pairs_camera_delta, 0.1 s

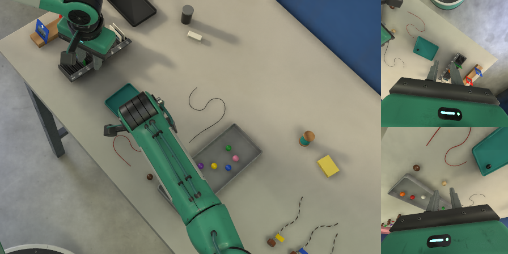R -60 39 1116, 20 32 93, -27 -89 36, 27. L -226 -151 1025, -14 40 91, -89 -45 6, 30. Camera 1099, 13 -40 -91

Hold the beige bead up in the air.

R: position x=-1 y=-2 z=+4 rotation rx=+0.3 ry=+0.4 rz=-0.1 | L: position x=+1 y=+4 z=+0 rotation rx=+0.1 ry=-0.3 rz=-0.8
